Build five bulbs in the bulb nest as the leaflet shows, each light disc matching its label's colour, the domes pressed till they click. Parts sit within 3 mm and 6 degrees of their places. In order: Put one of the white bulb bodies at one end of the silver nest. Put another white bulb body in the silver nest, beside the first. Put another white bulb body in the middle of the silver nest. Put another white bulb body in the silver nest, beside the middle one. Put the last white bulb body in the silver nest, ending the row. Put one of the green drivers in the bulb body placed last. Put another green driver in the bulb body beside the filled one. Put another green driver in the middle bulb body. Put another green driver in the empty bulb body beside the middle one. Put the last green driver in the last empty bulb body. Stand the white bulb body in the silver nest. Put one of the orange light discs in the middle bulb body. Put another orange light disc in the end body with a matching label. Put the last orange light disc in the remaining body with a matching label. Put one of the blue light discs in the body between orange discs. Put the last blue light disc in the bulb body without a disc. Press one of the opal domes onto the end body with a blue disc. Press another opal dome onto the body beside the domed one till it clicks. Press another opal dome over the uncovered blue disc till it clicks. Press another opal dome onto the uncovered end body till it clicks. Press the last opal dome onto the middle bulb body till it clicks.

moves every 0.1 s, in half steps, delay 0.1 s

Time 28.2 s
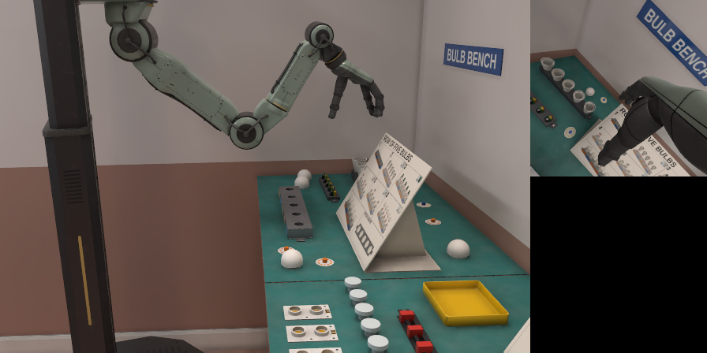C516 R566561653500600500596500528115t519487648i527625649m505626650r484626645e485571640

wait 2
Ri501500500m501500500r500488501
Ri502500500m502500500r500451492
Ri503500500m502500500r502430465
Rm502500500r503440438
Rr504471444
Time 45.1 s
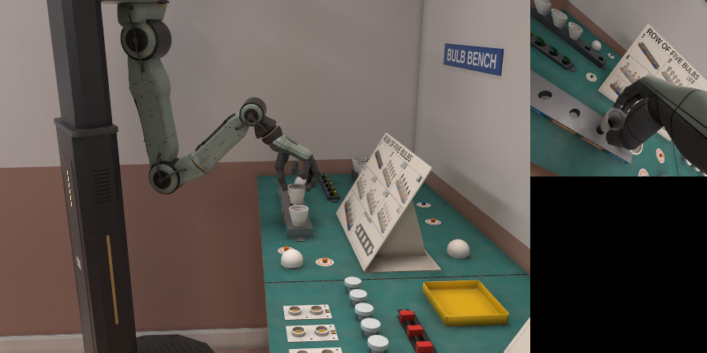C516 R521613635500600500600500503048t519522648i531590650m508590650r486552567e424607647

R500502500
R500516500
R498530499
R498534499
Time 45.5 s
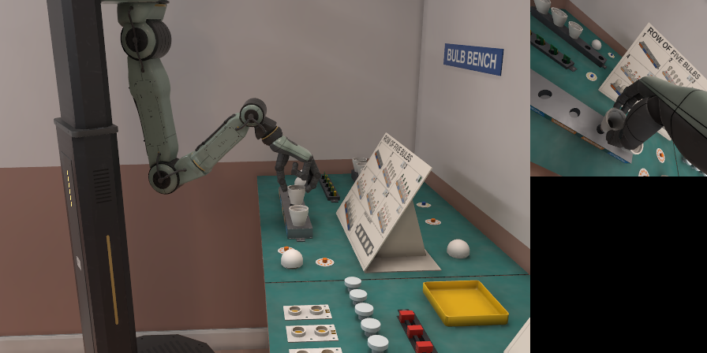C516 R521615635500600500600500503048t519522648i531590650m508590650r486552567e423607647

R500532500
R500528500
R500520500
hold
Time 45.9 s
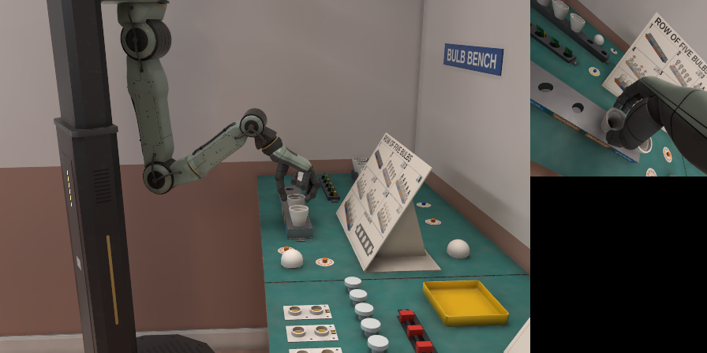C516 R521622635500600500600500503048t519522648i531590650m508590650r486552567e418607648

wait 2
R500502500t501509499i500495499m500495499
Rt500503500i500498500m500498500
Rt500499500i500501500m500501500
hold
Rt500499500i500501500m500501500
Ri500501500m500501500
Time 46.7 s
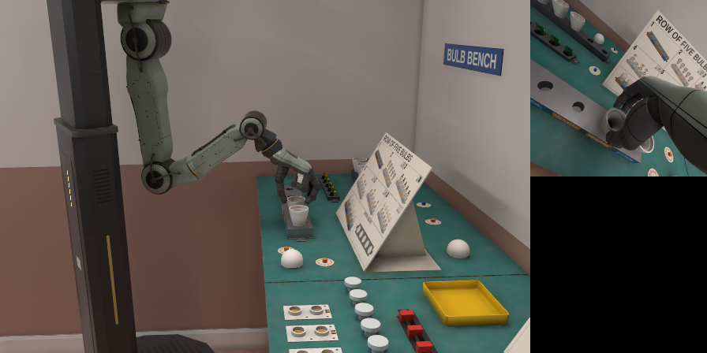C516 R521623635500600500600500503052t519520649i531591650m508592650r486552567e418607648

Rt500497500i500503500m500503500
Rt500494500i500506500m500507500r500498504
Rm500505500r500497507
Rr500497508
Rr500499507
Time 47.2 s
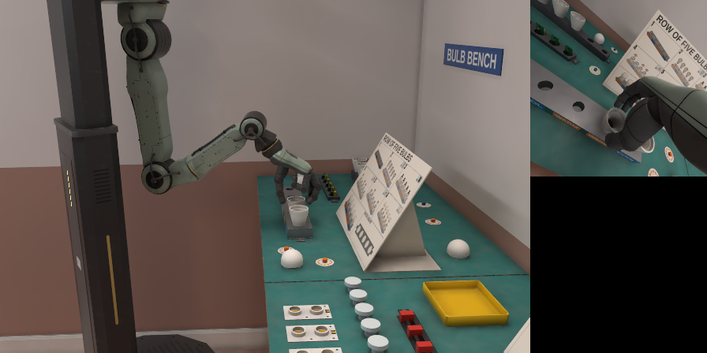C516 R521623635500600500600500503062t519516649i531596650m508597650r486550571e418607648

Rr500500505
Rr500500504
hold
hold
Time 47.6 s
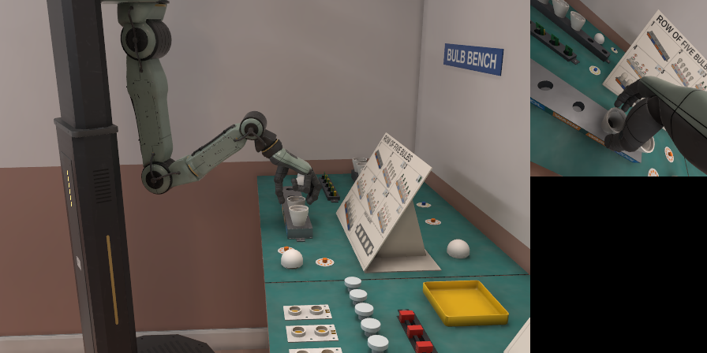C516 R521623635500600500600500503064t519514649i531597650m508598650r486549578e418607648

R502474501t500497500i500504500m500503500
R507452509t500496500m500504500
R530458534
R555478562
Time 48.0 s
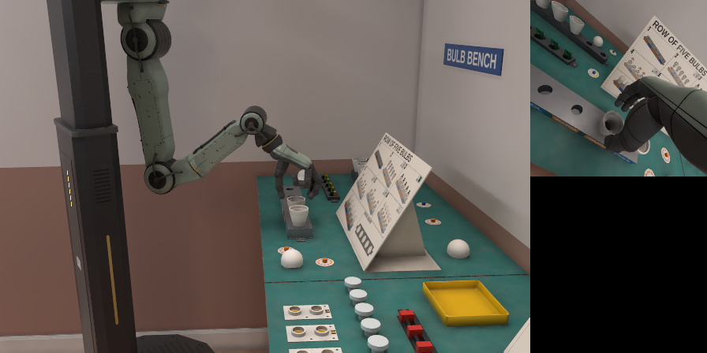C516 R521618635500600500600500503069t519512649i531600650m508600650r486549579e421607647

R569490575
R570494578
R568494577
R568494577
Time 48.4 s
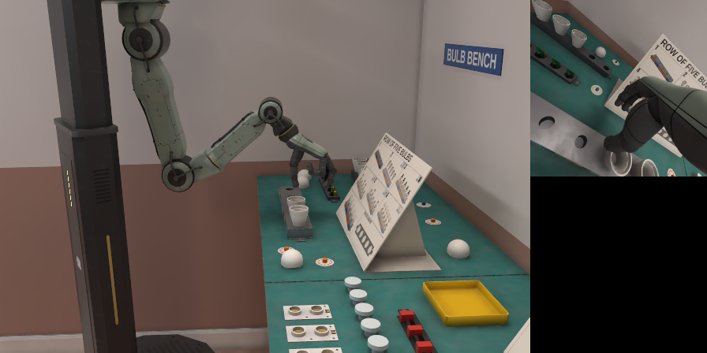C516 R535615650499600499600501503071t519511649i531601650m508601650r486549579e434605648

R568494577
R568496579
R568496579503500499500
R570494578
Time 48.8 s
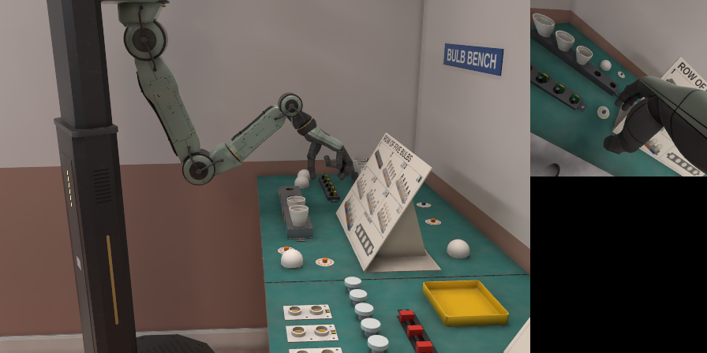C516 R550614668499600499600501503071t519511649i531601650m508601650r486549579e448601653

R569494575
R568496577
R570496578
R570494578
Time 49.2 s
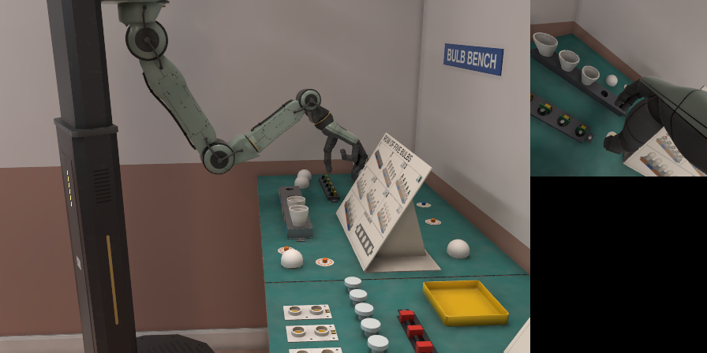C516 R565612685499600500600501503072t519511649i531601650m508601650r486549579e462595661

R568494577
R569494575
R569496575
R564498571
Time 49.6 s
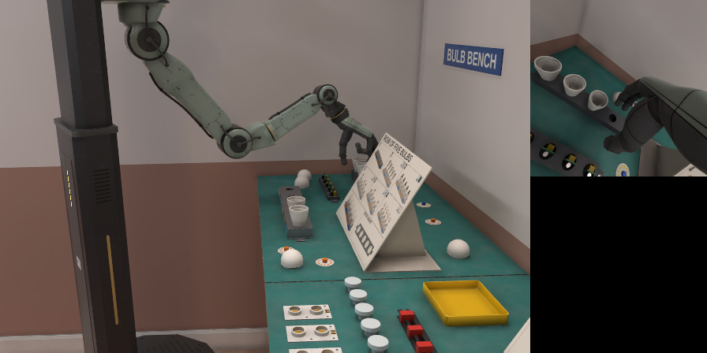C516 R580611702499600500600501503072t519511649i531601650m508601650r486549579e475584670

R545510552
R526520528
R511518510
hold
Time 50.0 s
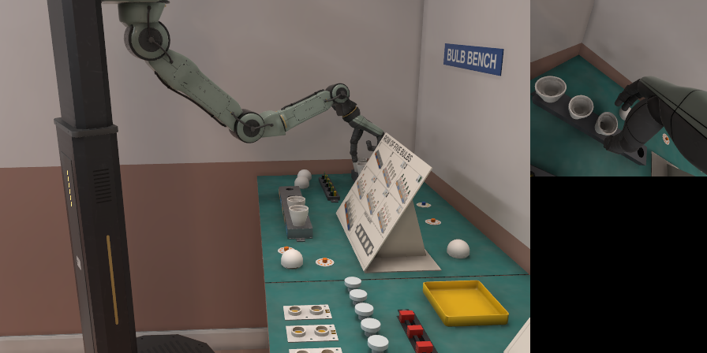C516 R591613714499600500600501503072t519511649i531601650m508601650r486549579e483574677

hold
R501500498
R501504498
R500522500
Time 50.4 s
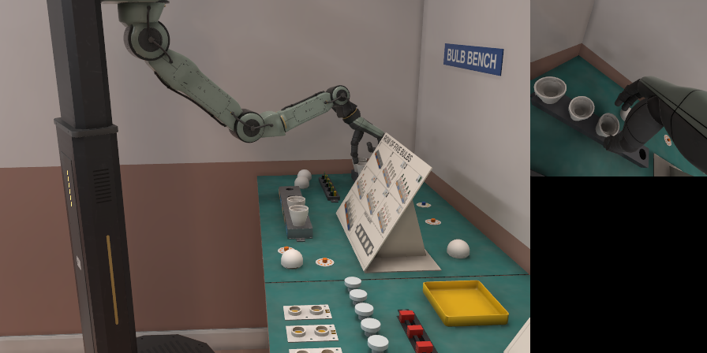C516 R591614714500600500600500503072t519511649i531601650m508601650r486549579e483575677

R500540500t500503500i500498500m500498500
R500542500t500506500i500495500m500495500
R500530500t500509500i500491500m500492500
R500516500t500511500i500489500m500490500
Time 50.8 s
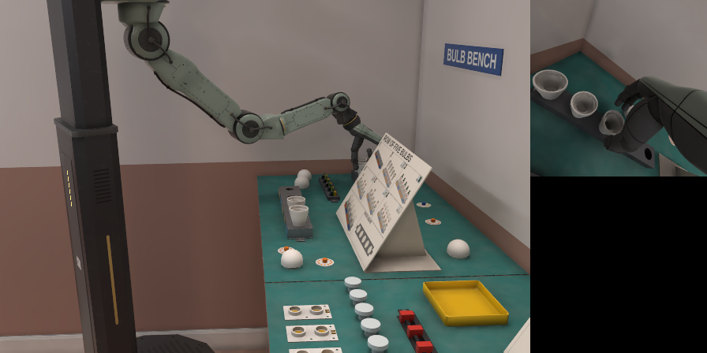C516 R591621714499600500600501503067t519513649i531599650m508600650r486549579e482576677

Rt500510500i500490500m500489500
Rt501502500i499499500m500499500
Rt501506499i499498499m500499499r500500497
Rt501512498i499497499m500497498
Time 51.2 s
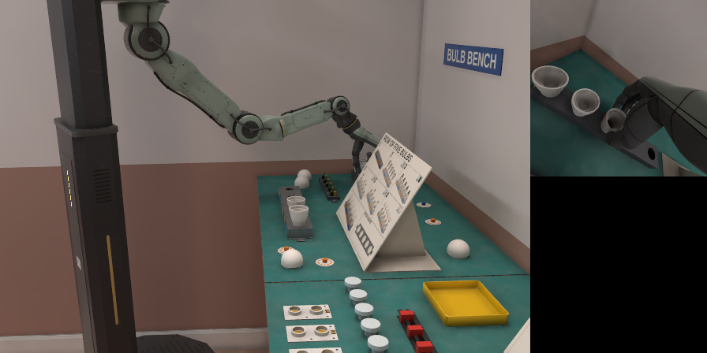C516 R591623714500600500600500503050t519520649i531590650m508590650r486549579e482576677

Ri500495499r500500496
Rt500511498i500492499m500493499r500500497
Rr500500497
Rr500500497
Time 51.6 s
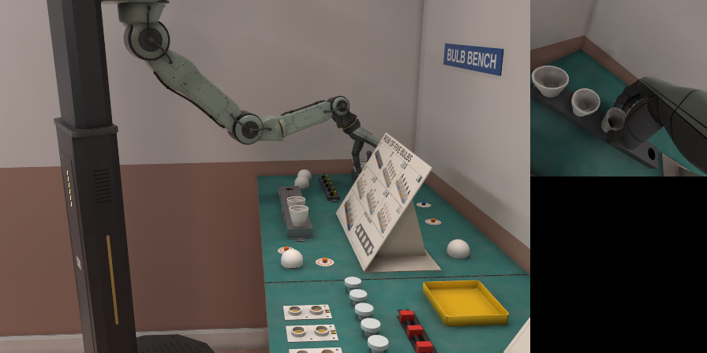C516 R591623714500600500600500503049t519523648i531591650m508591649r486549575e482576677

R502498501t501512499r500501497
hold
Rr500501497
hold
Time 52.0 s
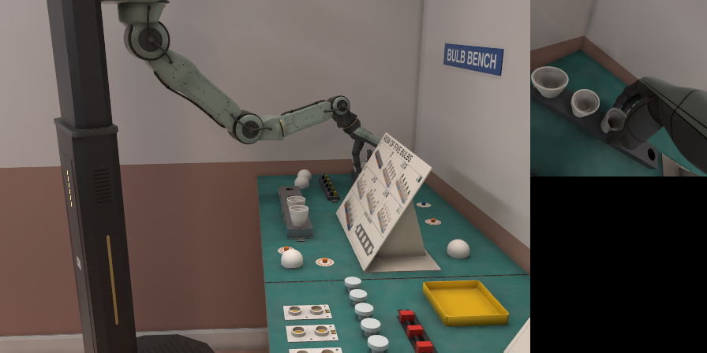C516 R592623714500600500600500503049t519522649i531589650m508590650r486549572e482576677

Rt501513498i499494500r500501497
R500486500
R500464500
R490450492i499494499r500501499
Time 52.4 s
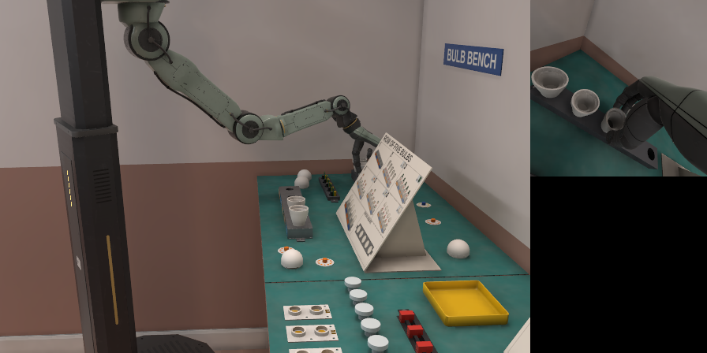C516 R592622714500600500600500503049t519522649i531589650m508590650r486551568e482576677

R472450477
R451464459
R433484445
R423498437
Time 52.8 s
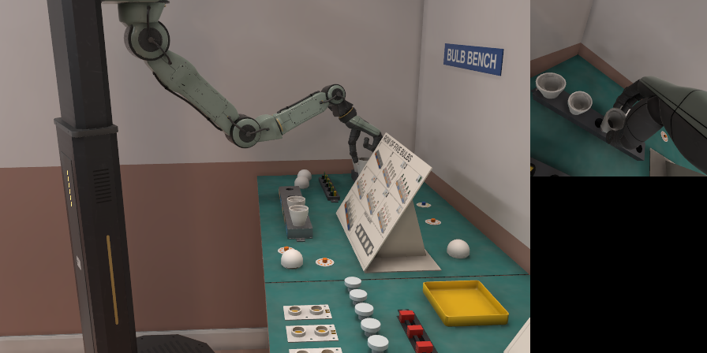C516 R586612710500600501600499503048t519522649i531589650m508590650r486551568e479580674

R418500433
R416500432
R416500430
R416500430
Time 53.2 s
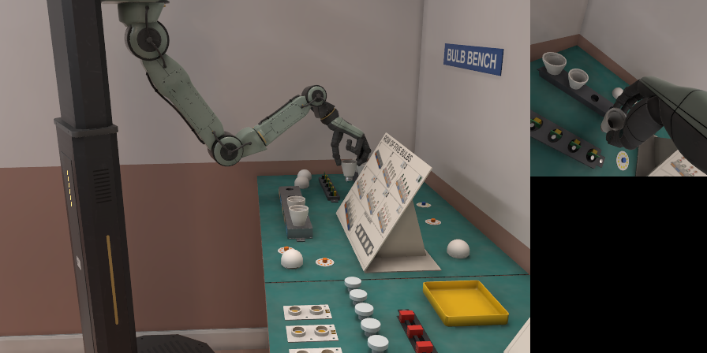C516 R568611696501600501600499503048t519522649i531589650m508590650r486552568e464592666

R416500430
R416500430
R416500432
R416500432
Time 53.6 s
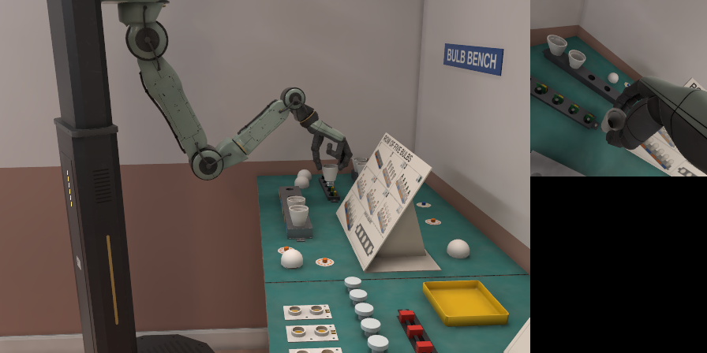C516 R550610680501600501600499503048t519522649i531589650m508590650r486552568e449600658

R416500430
R416500430
R418500433
R429506441
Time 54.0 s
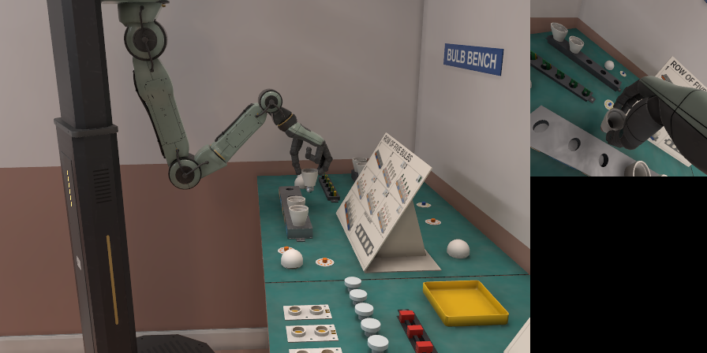C516 R531610666501600501600499503048t519522649i531589650m508590650r486552568e433605651

R453520460
R474524478
R490514492
hold
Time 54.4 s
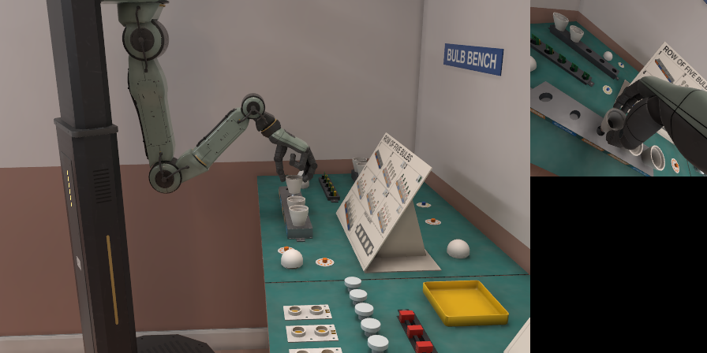C516 R520613656500600501600500503048t519522649i531589650m508590650r486552568e421607649

hold
hold
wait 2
R500502500
hold
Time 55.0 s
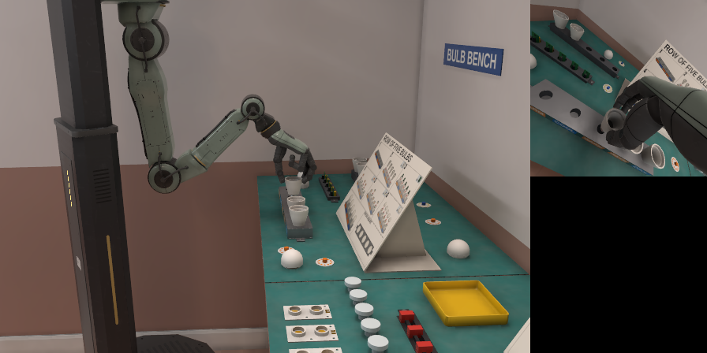C516 R520613656500600500600500503048t519522649i531589650m508590650r486552568e421607649

hold
hold
R501514498
R501530498
R498536499
